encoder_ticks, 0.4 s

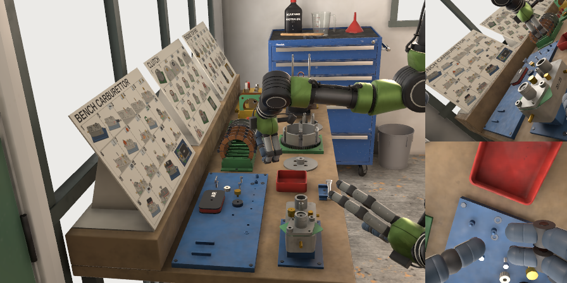R joints 2 1 97 -40 -85 -109, 493 -312 74, 0 -3 -100, -27 96 -3, 17, tips 0 -18 129, 12 16 130, -12 17 130. L joints 31 -19 101 59 -108 -63, 380 136 163, 56 -83 6, -51 -40 -76, 126, tips 0 75 145, 12 -74 147, -12 -74 147. Torso joints 776. Base. Camera 622 869 608, 1 -93 -37, -100 1 -6
2074,2065,3151,1595,1086,805,17,0,-18,129,12,16,130,-12,17,130,2405,1830,3198,2715,819,1327,126,0,75,145,12,-74,147,-12,-74,147,776,0,0,2048

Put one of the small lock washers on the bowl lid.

2066,2080,3109,1573,1057,886,16,0,-17,129,12,15,131,-12,16,131,2405,1830,3198,2716,818,1327,126,0,75,145,12,-74,147,-12,-74,147,776,0,0,2048
